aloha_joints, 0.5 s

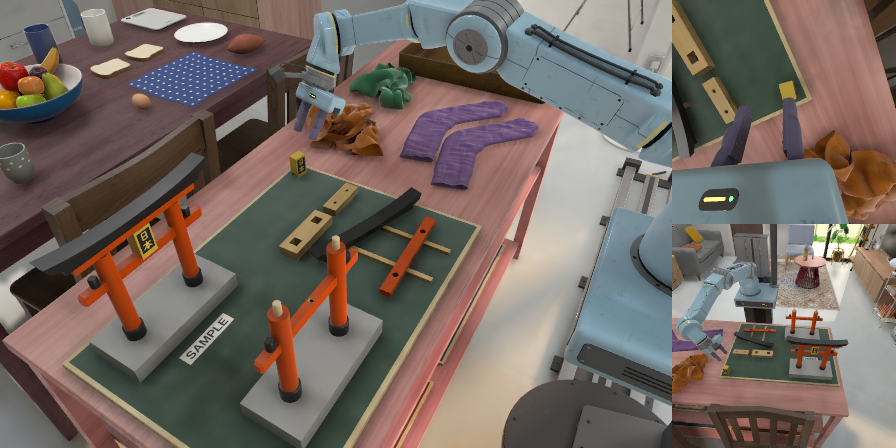R joints 4 69 -9 42 19 84 59, 790 11 126, 13 51 -85, 96 -27 -1, 37. Torso joints 540. Base. Camera 232 748 660, 41 -63 -66, -85 -52 -3
[0.072, 1.198, -0.161, 0.728, 0.324, 1.471, 1.032, 0.51, 0.540, 0.000, 0.000, 0.000]

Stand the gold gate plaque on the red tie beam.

[0.103, 1.323, -0.152, 0.561, 0.325, 1.509, 1.037, 0.52, 0.540, 0.000, 0.000, 0.000]
